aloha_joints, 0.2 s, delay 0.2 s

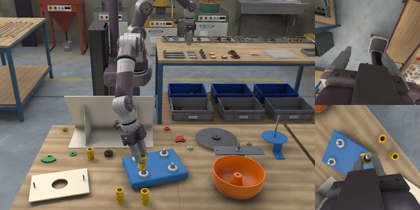R joints 94 59 8 66 28 41 -82, 90 -744 156, 30 -17 -94, -54 -84 -2, 31. L joints 18 19 -2 114 0 50 -18, 399 300 333, 0 0 -100, 0 -100 0, 94. Torso joints 839. Base. Camera 96 -1803 914, 5 89 -45, 100 -4 2
[0.322, 0.325, -0.039, 1.989, -0.001, 0.867, -0.322, 1.00, 1.645, 1.023, 0.138, 1.160, 0.497, 0.724, -1.432, 0.33, 0.839, 0.000, 0.000, 0.000]

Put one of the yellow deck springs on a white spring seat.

[0.322, 0.325, -0.039, 1.989, 0.000, 0.867, -0.322, 1.00, 1.690, 0.991, 0.202, 1.196, 0.640, 0.789, -1.868, 0.23, 0.839, 0.000, 0.000, 0.000]
